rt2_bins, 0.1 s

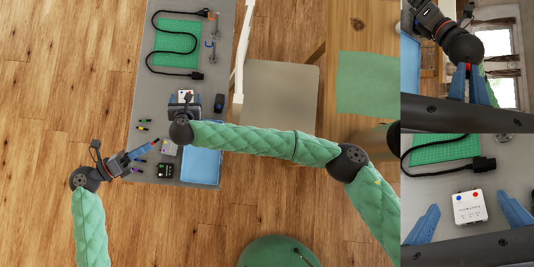R 1072 -177 68, 57 -46 -68, -63 -78 1, 86. L 983 31 221, -16 -98 -7, -32 -2 95, 7. Camera 816 -46 1028, 12 -9 -99, -63 -77 -1

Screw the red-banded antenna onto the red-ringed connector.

0 131 127 122 128 128 128 56 128 128 128 128 128 128 254
